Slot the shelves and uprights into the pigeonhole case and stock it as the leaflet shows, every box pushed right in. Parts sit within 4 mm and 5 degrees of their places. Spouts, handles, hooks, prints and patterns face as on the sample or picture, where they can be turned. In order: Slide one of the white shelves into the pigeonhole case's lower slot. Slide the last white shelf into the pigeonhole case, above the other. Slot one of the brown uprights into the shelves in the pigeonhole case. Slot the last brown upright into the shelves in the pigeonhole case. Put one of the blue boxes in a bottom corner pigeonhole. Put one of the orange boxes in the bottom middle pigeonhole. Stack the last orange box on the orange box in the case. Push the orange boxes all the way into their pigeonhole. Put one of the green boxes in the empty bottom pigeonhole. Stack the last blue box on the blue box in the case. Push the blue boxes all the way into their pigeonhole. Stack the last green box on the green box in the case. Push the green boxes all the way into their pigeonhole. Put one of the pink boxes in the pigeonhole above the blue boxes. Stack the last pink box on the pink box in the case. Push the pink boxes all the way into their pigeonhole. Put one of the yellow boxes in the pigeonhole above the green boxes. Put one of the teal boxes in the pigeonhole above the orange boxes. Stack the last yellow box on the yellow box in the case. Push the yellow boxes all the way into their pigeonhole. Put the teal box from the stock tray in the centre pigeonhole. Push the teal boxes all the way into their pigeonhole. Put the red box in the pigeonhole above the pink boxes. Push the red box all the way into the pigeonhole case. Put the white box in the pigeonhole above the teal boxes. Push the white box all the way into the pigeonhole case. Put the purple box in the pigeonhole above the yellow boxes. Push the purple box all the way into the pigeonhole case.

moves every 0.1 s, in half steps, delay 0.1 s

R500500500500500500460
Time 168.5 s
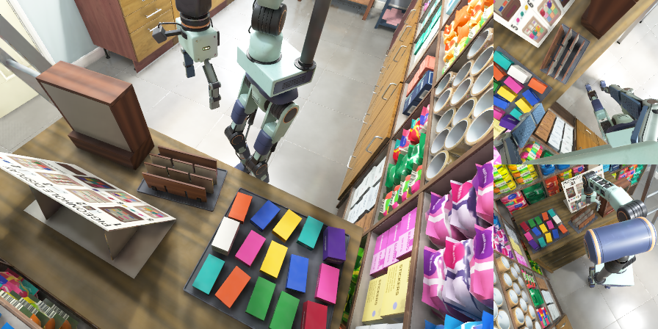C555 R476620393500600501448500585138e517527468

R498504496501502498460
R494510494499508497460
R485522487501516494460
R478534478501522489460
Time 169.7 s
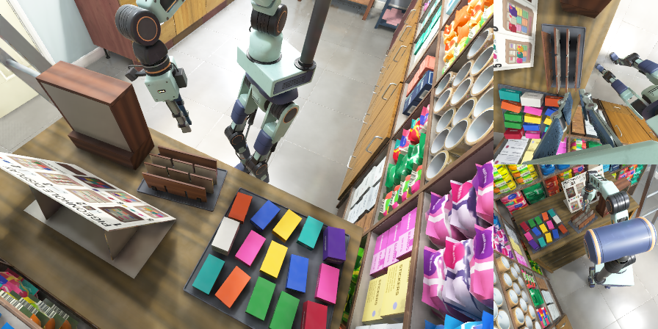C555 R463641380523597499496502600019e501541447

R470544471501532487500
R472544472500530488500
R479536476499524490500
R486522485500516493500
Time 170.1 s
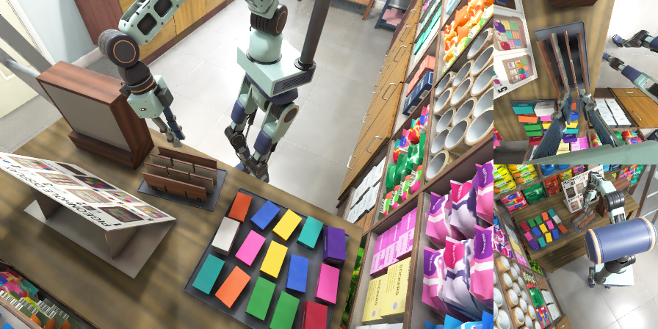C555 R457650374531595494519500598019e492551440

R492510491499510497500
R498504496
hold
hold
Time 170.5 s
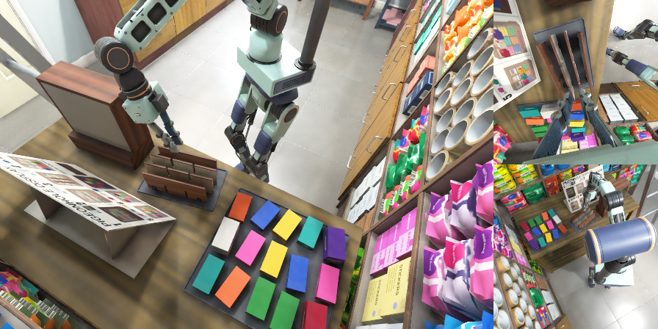C555 R456653372533594491525500597019e489554438

hold
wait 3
R500512500
R500528500
R502550501
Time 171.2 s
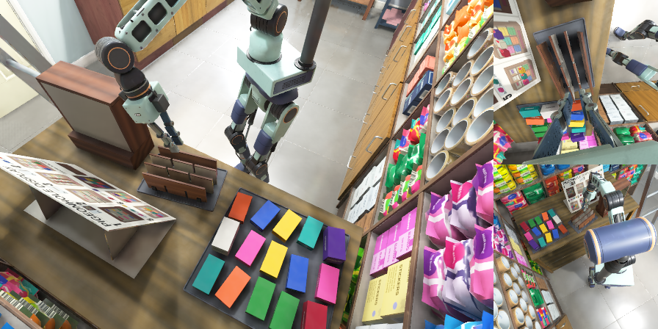C555 R456653372533594491525500597019e489554438

R503564502
R503556502
R502536501
R502516501500500500500
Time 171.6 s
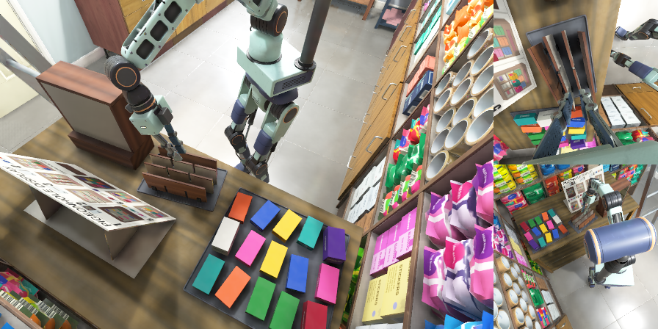C555 R456665372533594492525500597019e487558436

hold
R500500500
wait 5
R501508505
R500520512
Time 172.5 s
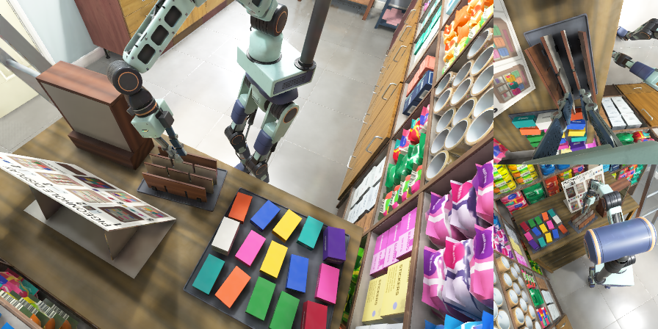C555 R456667373533594492525500597019e487559435

R500532512
R501540510
R501544505
R500544500
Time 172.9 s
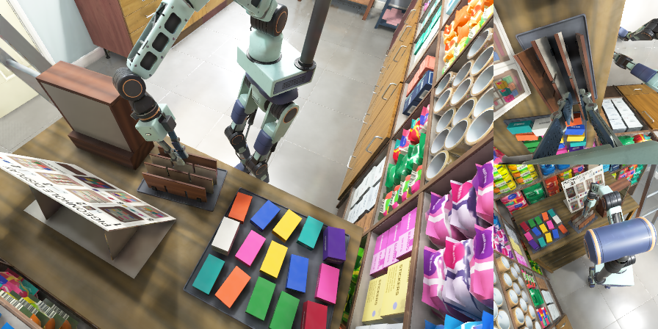C555 R457675375533594492525500597019e485560435

R500538500
R500526500
R500514500
hold
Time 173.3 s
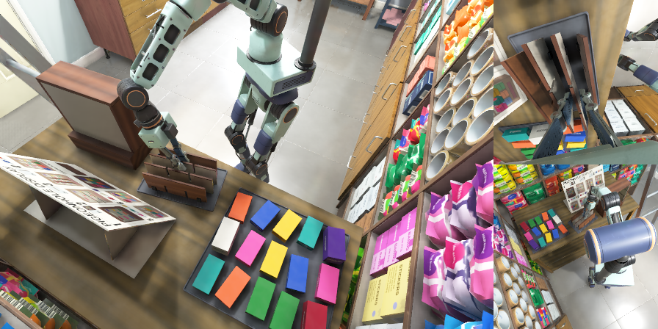C555 R457682375533594492525500597019e484564433

hold
R500498500500498500481
hold
hold
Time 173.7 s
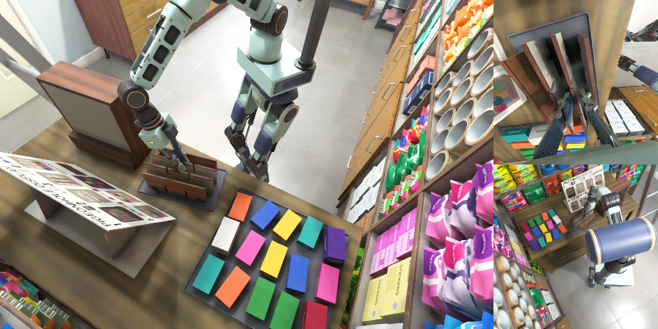C555 R457682375533594492524500597015e483564433

hold
hold
hold
hold
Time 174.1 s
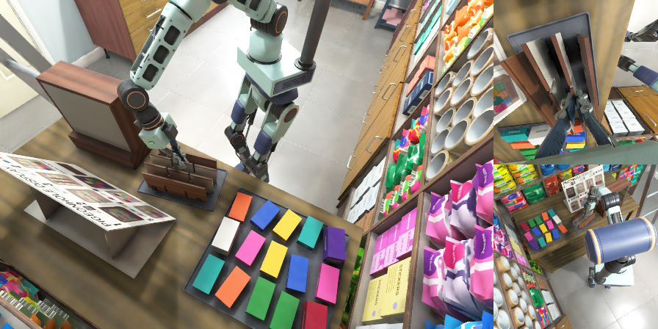C555 R457682375533594492524500597005e483564433

hold
R500482500
R500462500
R500432500
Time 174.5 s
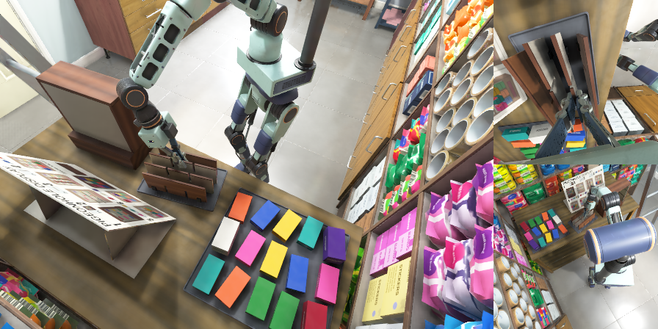C555 R457679375533594492524500597005e484564433

R502406501498500499500
R502392504497500501500
R505398512495500501500
R516428541482502503500
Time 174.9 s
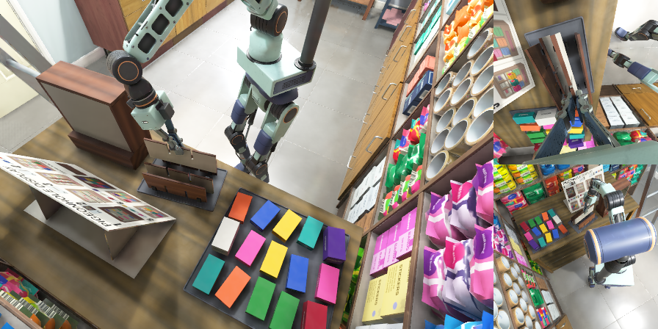C555 R457659375532594490524502597005e488555438

R524464576470502508500
R523486596464502511500
R517496599464502511500
R507506596465502510500
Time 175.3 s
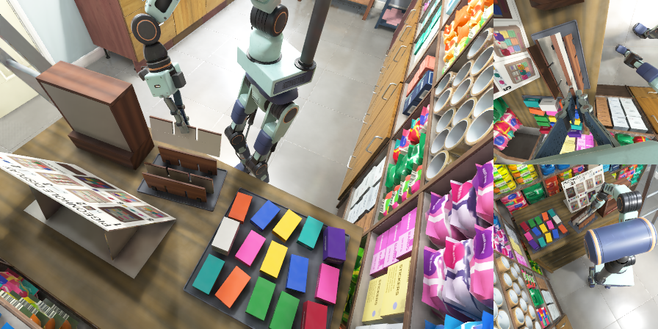C555 R461652391525591468525526593005e496537458

R496510599465502510500
R484512597466500511500
R474514594466500511500
R463516589465500510500e463508536
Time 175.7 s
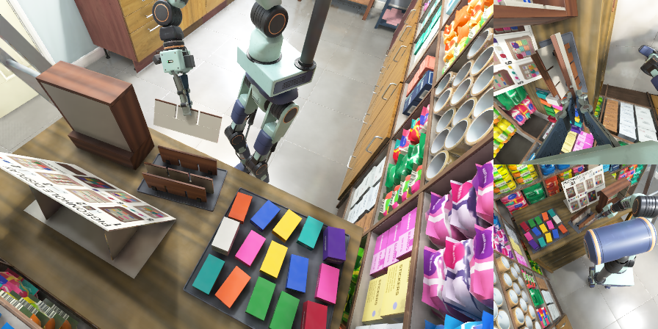C555 R460654412517581444524552582005e499529477

R452518583464500511500e441520531
R442520577465502512500
R435520573465502512500
R429522568465502512500
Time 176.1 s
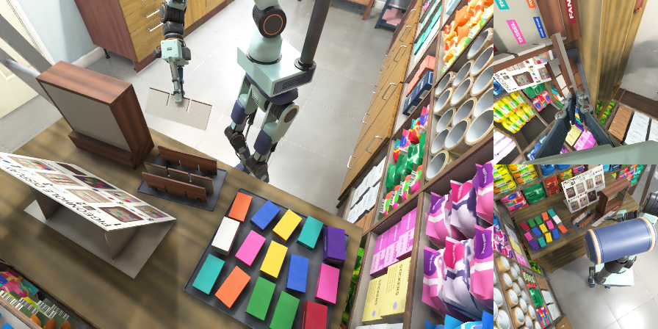C555 R449657430510564424520574565005e487534485

R424522560464502511500
R417522552463502513500
R414522545464502514500
R411520539464502511500
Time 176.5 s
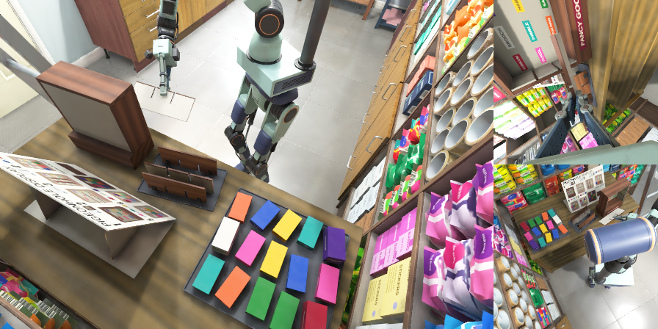C555 R432662443504541409513590541005e465549496

R409520533464504511500
R406520527464504511500
R408518516464504511500
R418516502469504510500
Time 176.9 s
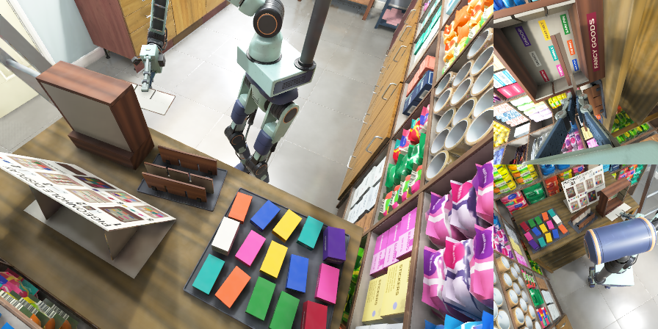C555 R412667450501515401505599515005e450572509

R434510490474504508500
R463502481486504504500
R482500478
R496498484
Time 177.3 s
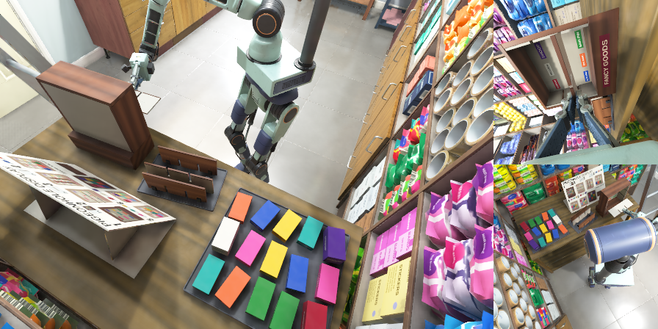C555 R400669448498500400500600500005e444591513

hold
hold
hold
hold
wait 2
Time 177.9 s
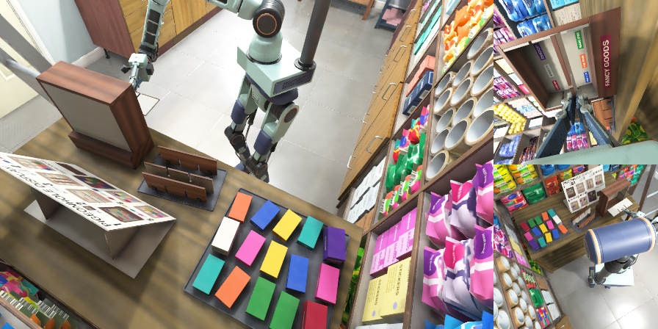C555 R400669447498500400501600500005e444590512

R498500492499500502500
R496500484
R494500478
R494498478
R495498481
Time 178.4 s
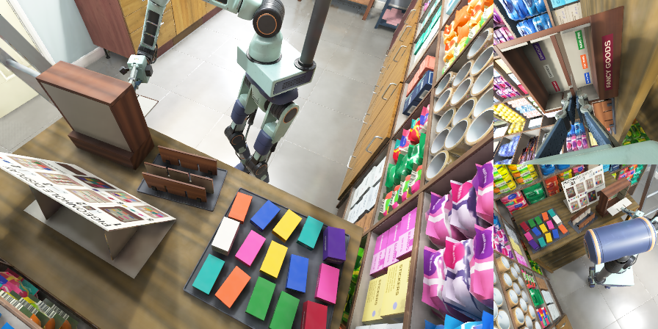C555 R399669444498500400500600500005e443591511

R496498484
R495500485
R496500486
R497500489
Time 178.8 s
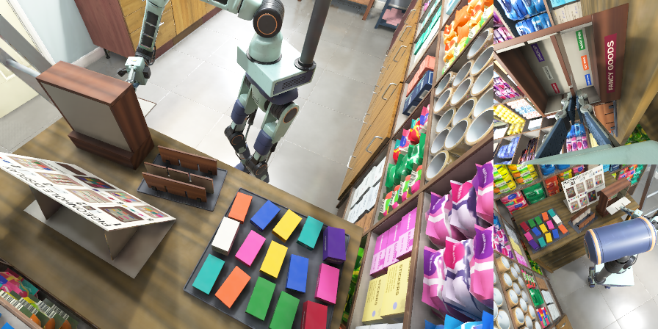C555 R398668440498500400500600500005e443591510

hold
hold
hold
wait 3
R495500481
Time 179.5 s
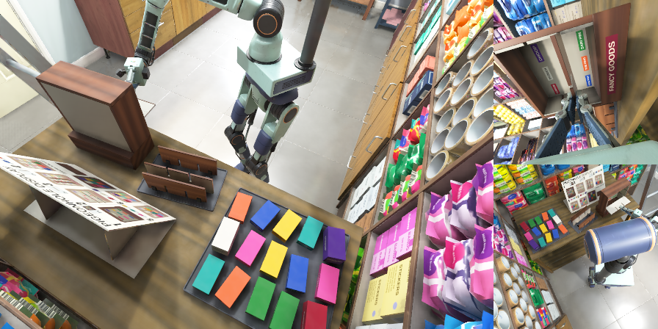C555 R398669440498500400500600500005e443591509

R488500465
R483500449
R481500441
R480500438e494508462
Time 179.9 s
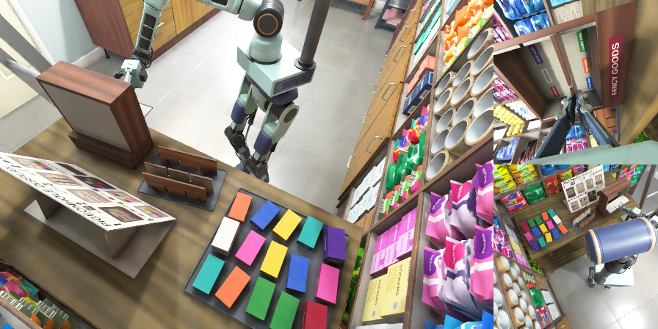C555 R396669434498500400500600500005e442592506

R479500440
R481500448
R487500458
R493500473
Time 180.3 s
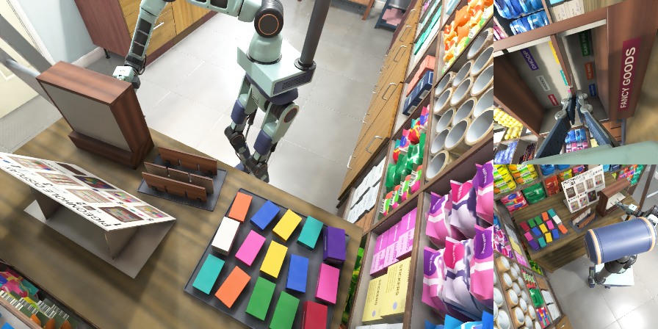C555 R391669423498500400500600500005e441595500

R497500485
hold
hold
hold
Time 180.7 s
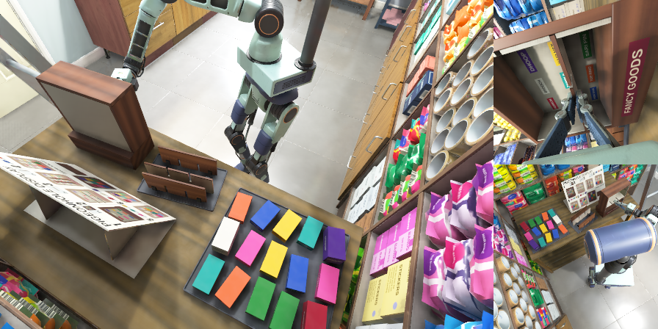C555 R390669420497500400500600500005e441595499

hold
hold
R500500493500500500513
hold
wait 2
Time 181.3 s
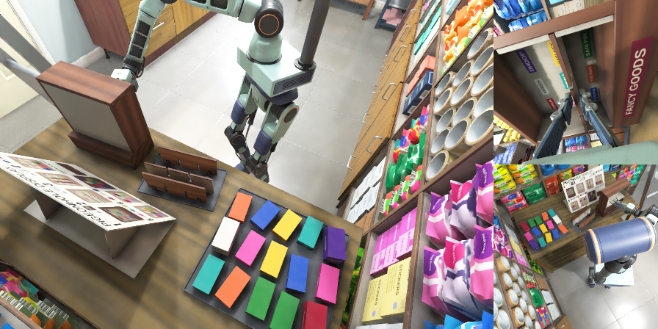C555 R390669419497500400500600500019e441595498

R503500511
R509500524
R522500542503500499500
R540500555511498497500
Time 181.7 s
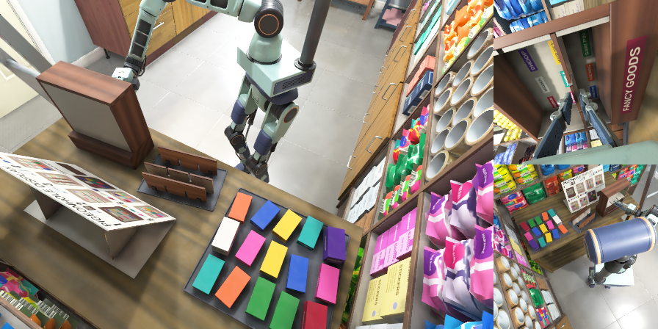C555 R392669423497500400500600500019e441594499

R562498545520498493500
R577496514528498491500
R586494487535496490500
R587494476539496488500
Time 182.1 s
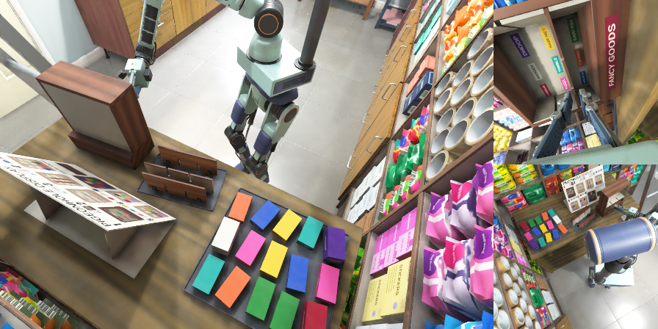C555 R406668429498517401505599516019e445580502

R587494469537496487500e557400441
R585496464537496487500
R582496457537496487500
R580496456539496488500
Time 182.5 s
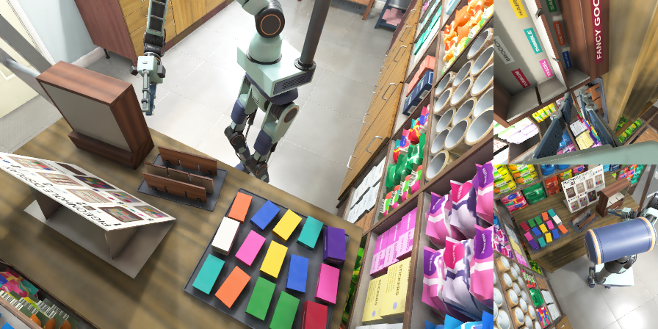C555 R424667422503543410514589543019e457558490

R576496451538496490500
R570496446536496489500
R567496439537496487500
R562498436537496487500
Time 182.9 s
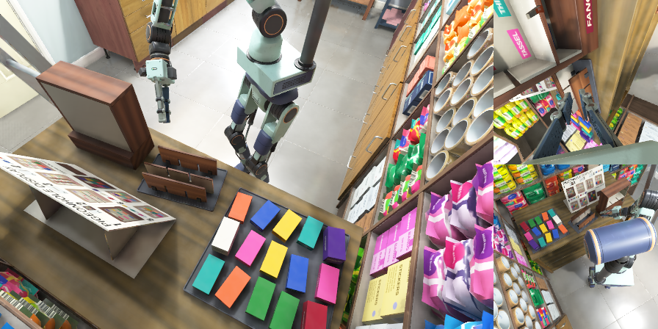C555 R440666411510566426520572567019e473544478

R556498431536498489500
R548500424536498489500
R540500419537498487500
R529502417537500487500
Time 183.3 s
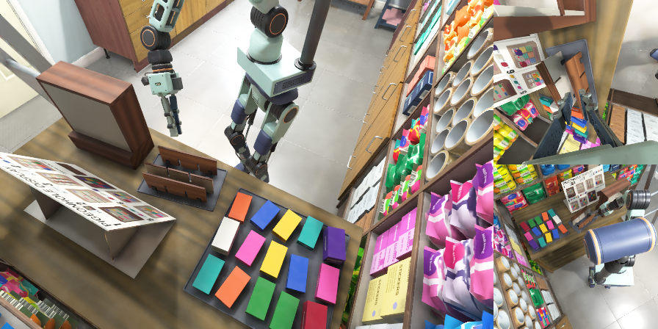C555 R451666396518583447523549584019e485539465

R519502414536500489500
R513504413536498489500e516554399
R506506413537498487500e509572397
R498506416535500488500
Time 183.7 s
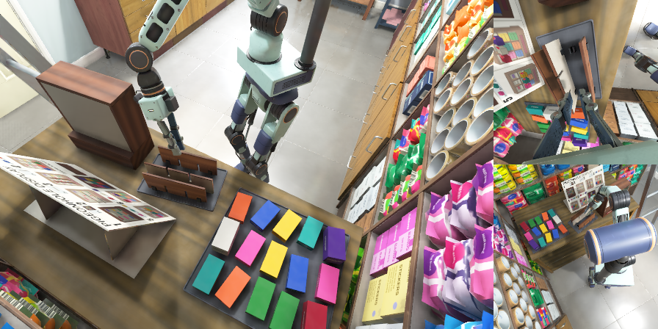C555 R455666377527592472524521595019e490547445

R495504428528500491500
R495502449519500495500
R496500470511500497500
R498498487
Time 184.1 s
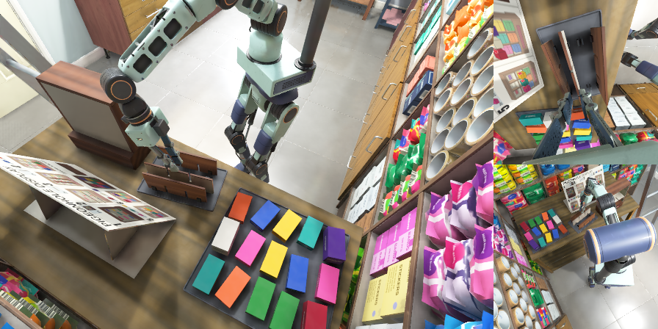C555 R454668364533594491525500597019e488565429

hold
hold
hold
hold
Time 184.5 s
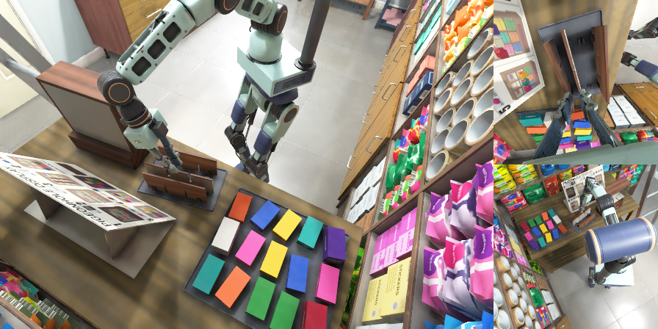C555 R454667363533594492525500597019e488567427

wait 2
R501508505
R502518513
R502530513
R499538509
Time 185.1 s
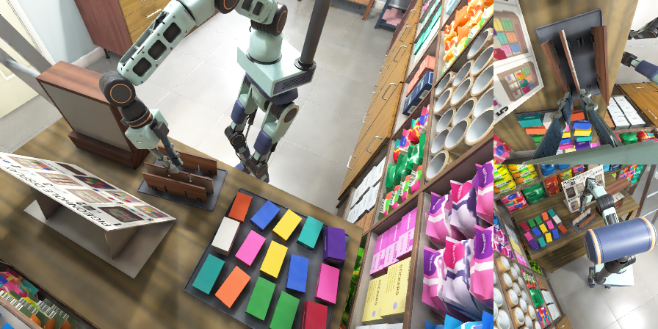C555 R454669364533594492525500597019e488567428

R500546504
R500546500
R500538500
R498526499
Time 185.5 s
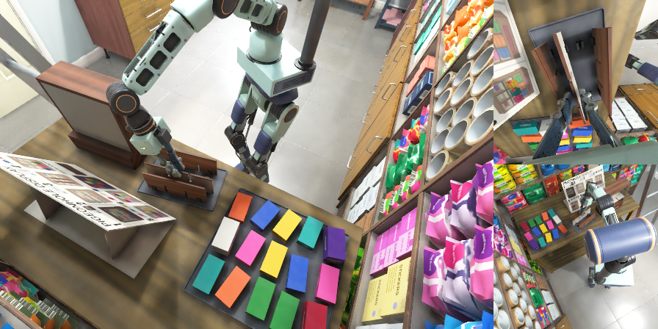C555 R454678366533594492525500597019e486570426

R500514500
hold
hold
R500498500499500502481
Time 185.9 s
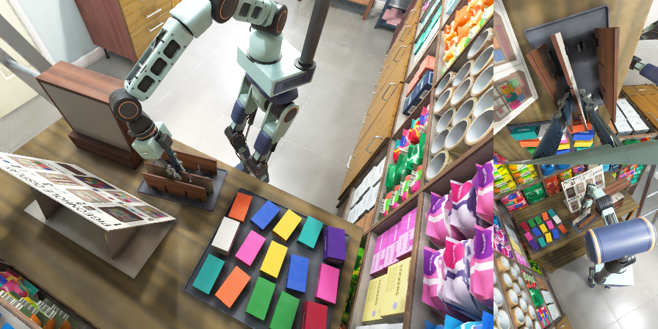C555 R454682366533594492525500597019e486572426

hold
R500500500500500500500
R500500500
hold
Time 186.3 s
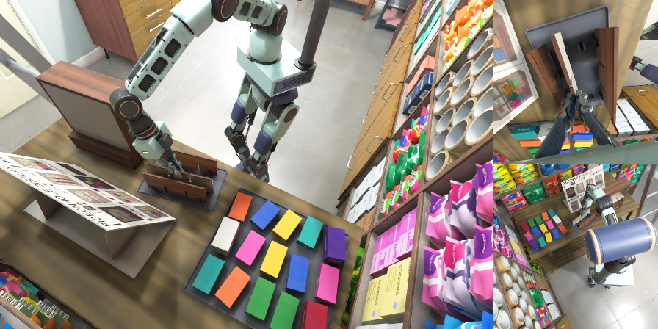C555 R454682366533594491525500597005e486572426

hold
hold
hold
R500482500
